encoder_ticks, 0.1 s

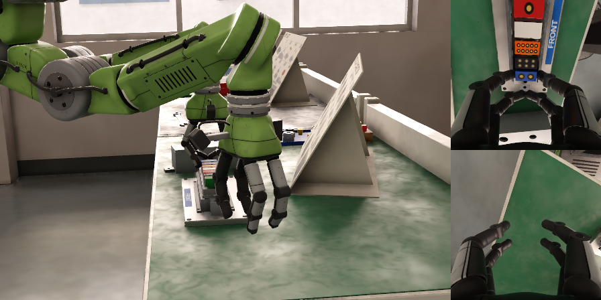R joints 49 -37 96 52 122 146 -24, 316 -470 109, 0 1 -100, -11 99 1, 52, tips 18 -34 147, 18 34 146, -18 34 147, -18 -33 146. L joints -33 -20 84 41 50 -135 66, 428 -24 71, 0 1 -100, -95 30 1, 32, tips 19 24 147, 18 -24 147, -18 -7 141, -18 7 141. Torso joints 686. Base. Camera -33 -1210 412, 38 89 -24, 92 -40 -3
2609,1632,3143,2637,3434,3706,1774,52,18,-34,147,18,34,146,-18,34,147,-18,-33,146,1675,1820,3009,2520,2618,508,2797,32,19,24,147,18,-24,147,-18,-7,141,-18,7,141,686,0,0,2048

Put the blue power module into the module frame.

2609,1633,3143,2636,3434,3706,1774,52,18,-34,147,18,34,147,-18,34,147,-18,-34,146,1675,1825,2996,2532,2623,499,2804,36,19,27,146,18,-26,146,-18,-10,141,-18,10,141,686,0,0,2048
